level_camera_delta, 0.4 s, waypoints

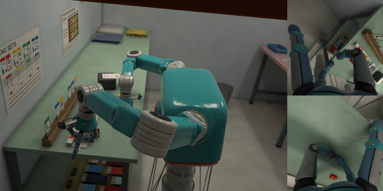R -39 789 1241, 1 100 1, -25 1 -97, 12, tips 0 -13 111, 96 0 109, 0 13 111, -97 0 108. L -177 602 781, -20 96 19, -98 -21 5, 13, tips 0 13 111, 95 0 110, 0 -13 111, -96 0 108. Base. Camera 788, 4 46 89, 100 -8 0

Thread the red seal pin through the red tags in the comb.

R500500501500500500488t500508500i500500500m500493500r499500500 L501500499500500500501t500500499i501500499m500499500r500500500 B500500500
